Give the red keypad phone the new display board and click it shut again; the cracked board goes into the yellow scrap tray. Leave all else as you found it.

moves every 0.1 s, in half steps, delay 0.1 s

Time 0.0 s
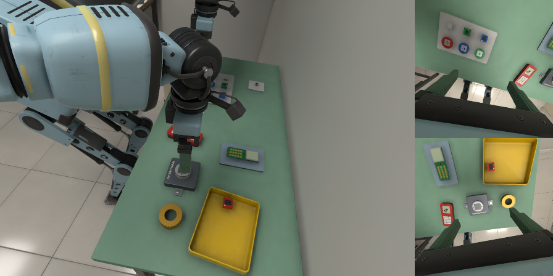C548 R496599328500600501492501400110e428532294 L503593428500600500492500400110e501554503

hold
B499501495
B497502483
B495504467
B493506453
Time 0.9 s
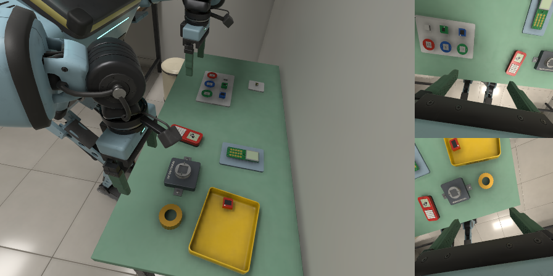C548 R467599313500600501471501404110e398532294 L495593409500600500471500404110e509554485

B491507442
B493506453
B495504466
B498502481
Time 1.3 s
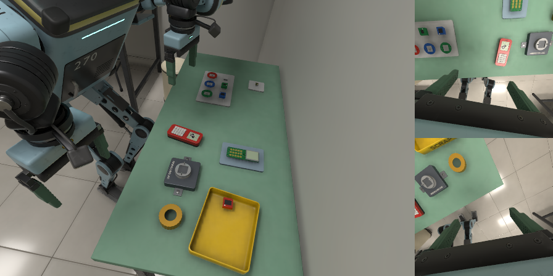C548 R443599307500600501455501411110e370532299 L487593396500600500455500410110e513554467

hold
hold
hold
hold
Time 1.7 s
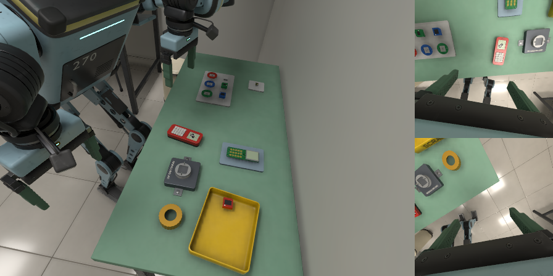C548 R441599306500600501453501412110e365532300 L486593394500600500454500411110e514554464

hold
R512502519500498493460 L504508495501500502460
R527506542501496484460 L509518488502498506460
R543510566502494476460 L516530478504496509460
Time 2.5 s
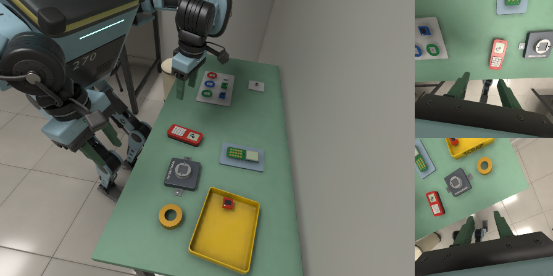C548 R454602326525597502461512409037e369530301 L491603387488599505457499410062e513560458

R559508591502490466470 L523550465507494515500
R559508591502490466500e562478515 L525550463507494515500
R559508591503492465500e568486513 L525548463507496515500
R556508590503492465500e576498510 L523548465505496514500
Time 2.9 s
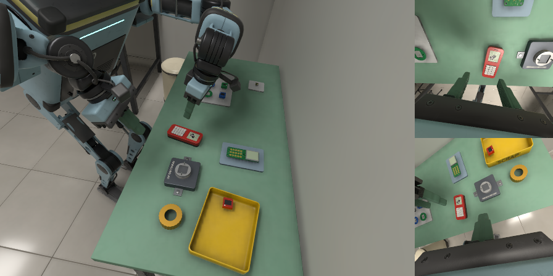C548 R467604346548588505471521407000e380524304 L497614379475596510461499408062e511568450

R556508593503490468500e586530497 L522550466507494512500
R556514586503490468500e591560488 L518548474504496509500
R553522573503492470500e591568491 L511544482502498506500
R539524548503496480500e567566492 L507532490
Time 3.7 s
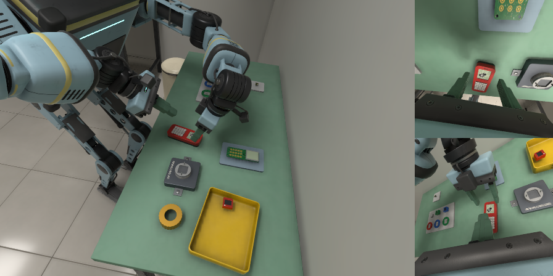C548 R483612370571570512487529405000e409541303 L502628371465593514464500407062e503577438

hold
R502504499 L500502500
R510516500e510524497 L497512500
R520532500e520552493 L494522502
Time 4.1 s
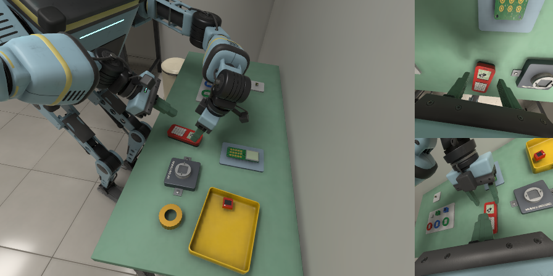C548 R484612370571569511487529405000e409541303 L501629371465593514464500407062e503577438

R533552500500502500500e530582490 L496526501
R541566501e538580501 L498526501
R540566502 L498524501
R534554502500502500500 L498518501
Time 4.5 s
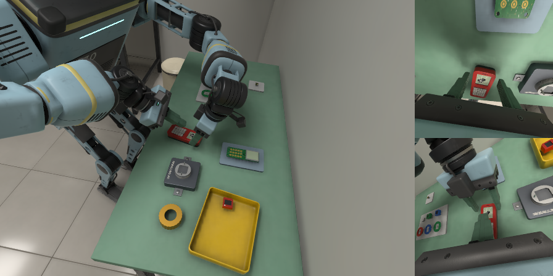C548 R491625370571570511486529405000e416556302 L500635371465593514464500407062e503580438

R527534502 L499504498
R517524502 L500504500500500500482
R514516502
R514514502
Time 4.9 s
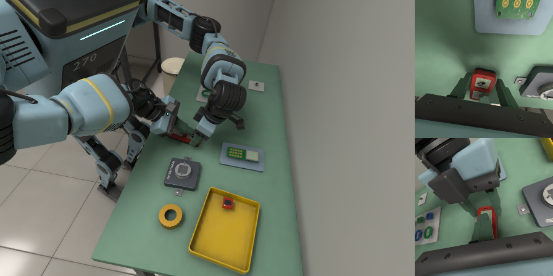C548 R496632371571570510485529405000e421562304 L501636371465593514464500407050e503581438

R514514502e506520501
R511512502e502526499
R507506500e499518498
hold
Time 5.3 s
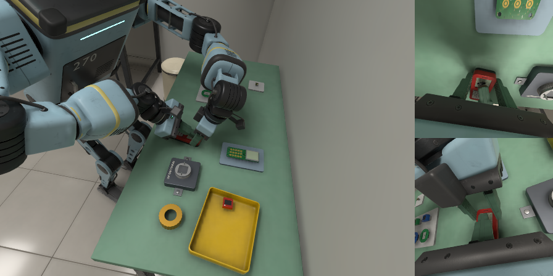C548 R499635371571570510485529405000e423566305 L501636371465593514464500407050e503581438

hold
hold
R500506500
R500510500
R500514500 L500494500
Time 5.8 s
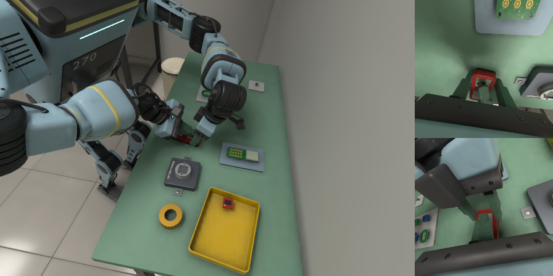C548 R499635371571570510485529405000e423567305 L501636371465593514464500407050e503581438

R500518500 L500488500
R500524500501500502500e500522500 L499482498
R502528499e500526500 L499476498
R500528497 L499480498
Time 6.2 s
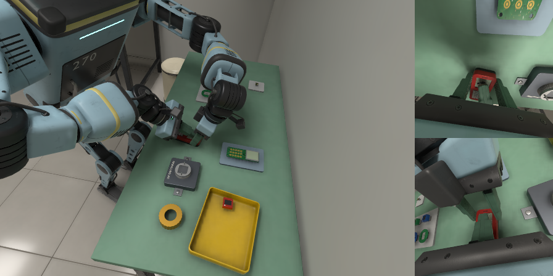C548 R499636371572568511486529405000e422569304 L501636371465593514465500406050e503581439

hold
hold
hold
hold
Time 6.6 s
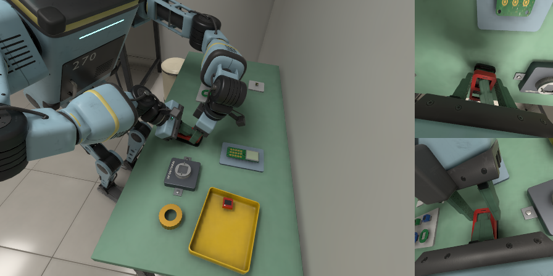C548 R499636371573567511487529405000e422570304 L500633371465593514464500407050e503579439

hold
L503500498
L505500496
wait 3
R499520498
R499512498
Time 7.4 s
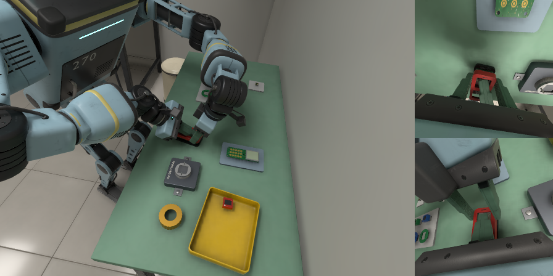C548 R499636371573568511487529405000e422570304 L500633371465593514464500407050e503579438

R497500500
R492488499
R479470499
R466458495 L501498502
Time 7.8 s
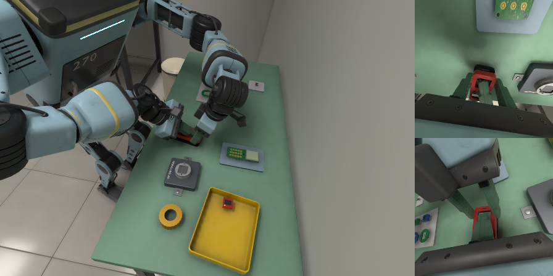C548 R499635371571569511486529405000e422568304 L501633371465593514464500407050e503579438

R460456493 L506484511
R460458493 L512470526
R466462495 L530472555
R472470496 L544482580
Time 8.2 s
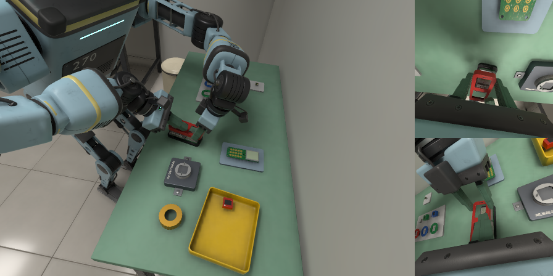C548 R490625370571569511485530406000e415562301 L502629374465593513464500407050e505578441

R480480497 L549486591
R489488498 L546486586
L534490564
L522494541
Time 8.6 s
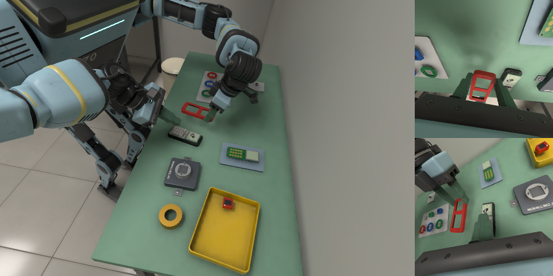C548 R486620369571569511485529406000e411558299 L512626392465593513464500407050e514577459

L510498520
R500500500
hold
hold
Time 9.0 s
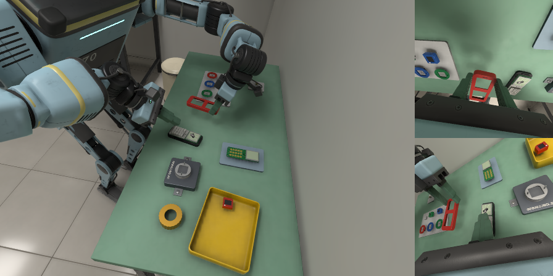C548 R486620369571569511485529406000e411558299 L515625398465593513464500407050e516576465

hold
hold
L497500500
hold
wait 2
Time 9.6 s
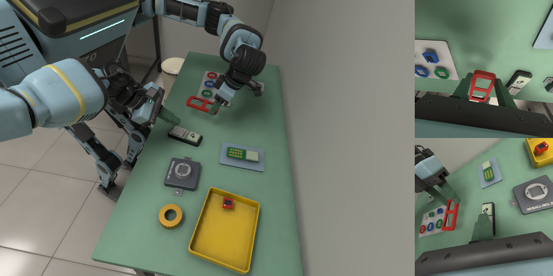C548 R486620369571569511485529406000e411558299 L515625398465593514464500407050e516576464

R500494500
R500488500
R500486500
R500488500
hold
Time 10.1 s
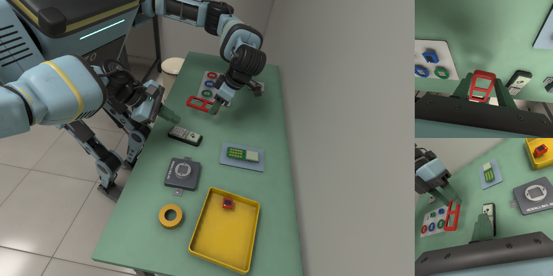C548 R486618369571569511485530406000e411556299 L515625398465593513464500407050e516576464

hold
hold
B501501505
B503503517
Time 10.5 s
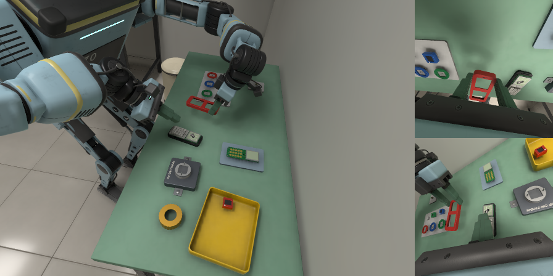C548 R486617369571569511485530406000e410556299 L515625398465593513464500407050e516576464

B506506534
B509509550
B511511559
B512511562
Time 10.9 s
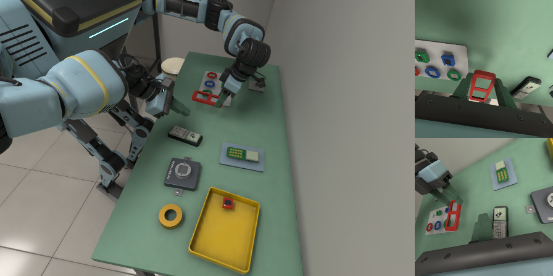C548 R495617380570569517494530405000e427556303 L521625411464593510473500404050e516576478

B511510560
B509509551
B506507537
B503503519
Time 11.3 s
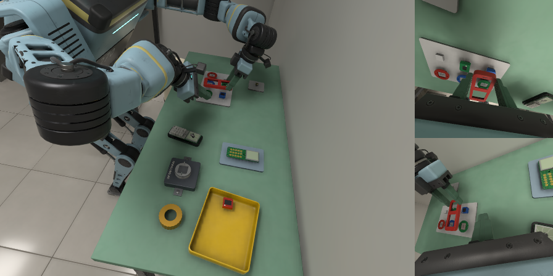C548 R511617402566570529511529405000e457556314 L531625437463593503491500400050e513576502

hold
R498498497
hold
hold
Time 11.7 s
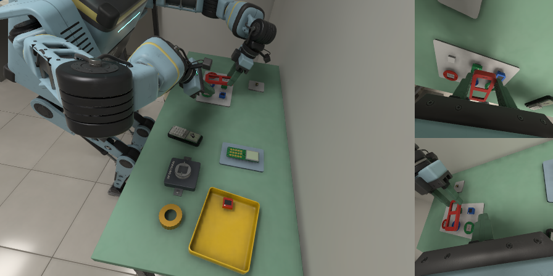C548 R512617406565569532515530406000e462556317 L531625442463593502494500400050e512576506

hold
hold
R499500498500500500540
R493502490498504507540
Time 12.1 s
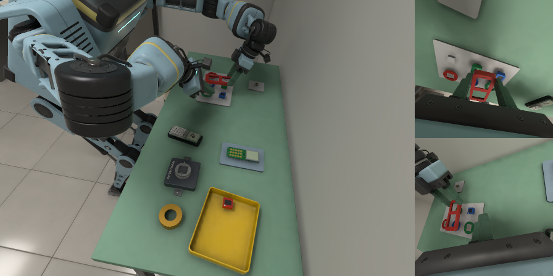C548 R512617406565569532515530406000e462556317 L531625442463593502494500400050e512576506

R485506481495506514540
R475512471494510522530
R468516461493514528500
R466520458493514530500
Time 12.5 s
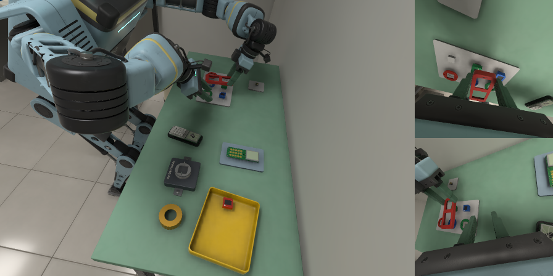C548 R508619401557578525505528404042e459551316 L531625442463593502494500400050e512576506

R466520458491514532500
R464520460491516532500
R464520460492516529500
R466520458492514529500e487500490
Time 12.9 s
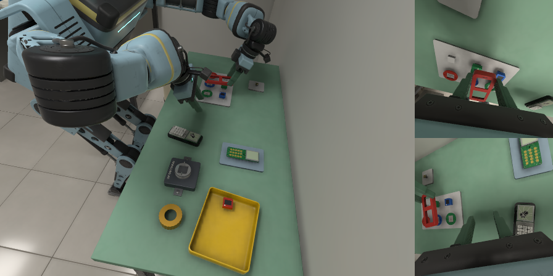C548 R502622393542589516490522403042e457548314 L531625442463593502494500400050e512576506

R464520460491514532500
R464520460491516532500
R464520460491516532500
R465518461492514529500
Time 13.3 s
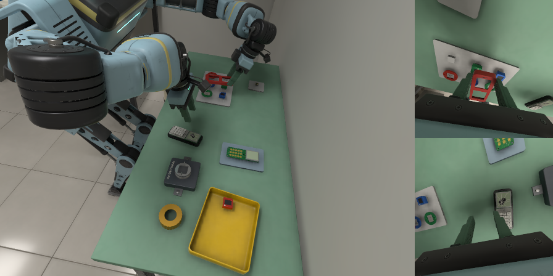C548 R493627383519598506473511404042e454548312 L531625442463593502494500400050e512576506

R468520464492512526500
R475520474495510519500
R484516482497506512500
R494510492498502507500
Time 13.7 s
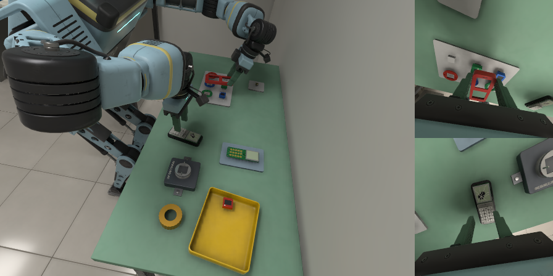C548 R487631377503600501465502407042e453549312 L531625442463593502494500400050e512576506

R499504498
hold
hold
R500510503
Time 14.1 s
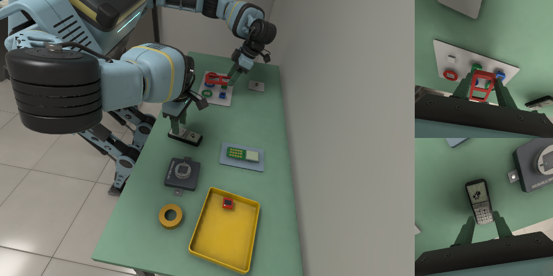C548 R486632376500600500464500407042e453549312 L531625442463593502494500400050e512576506

R500522503
R500526503e508518501
R498520501
R500510500
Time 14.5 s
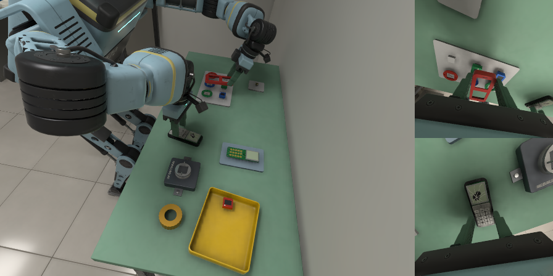C548 R486636376500600500464500407042e455551312 L531625442463593502494500400050e512576506

R500502500500498500488
R500498500
hold
hold
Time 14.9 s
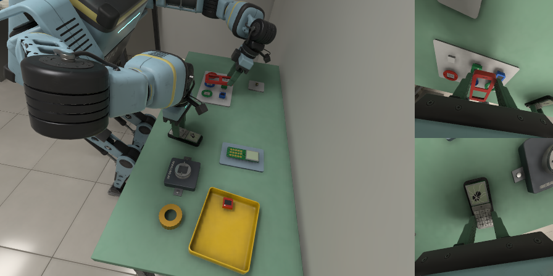C548 R486637376500600500465500406033e455552312 L531625442463593502494500400050e512576506

R500498500
R500494500
R500490500
R500492500
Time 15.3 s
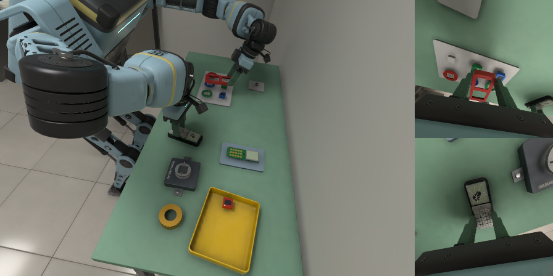C548 R486636376500600500465500407033e455552312 L531625442463593502494500400050e512576506

hold
hold
hold
R488490481
R475484461
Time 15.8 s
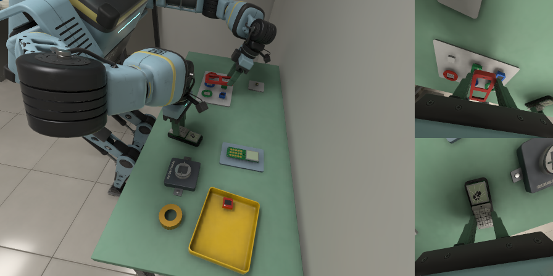C548 R485635376500600500465500406033e454551312 L531625442463593502494500400050e512577506

R459490440
R451502426
R457520437e420536458
R470534457
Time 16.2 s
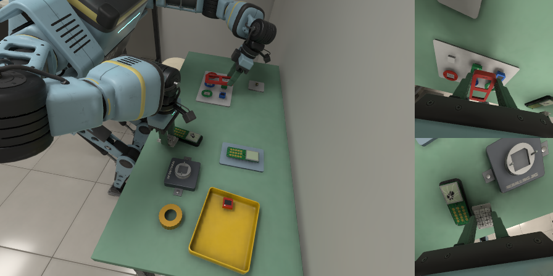C548 R476634362500600501465501407033e438553303 L531625442463593502494500400050e512577506

R486534478
R495526494
R500514500
hold
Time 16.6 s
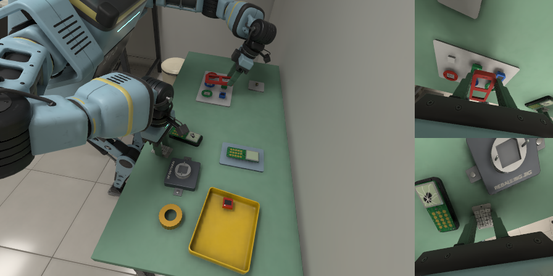C548 R473640358500600500465500406033e432558299 L531625442463593502494500400050e512576506

hold
hold
R500502500500500500510
hold
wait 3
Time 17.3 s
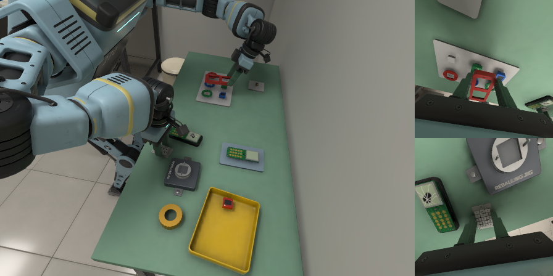C548 R473641358500600500465500406040e432558299 L531625442463593502494500400050e512576506

hold
R501490502
R503476500
R518468514500500500507
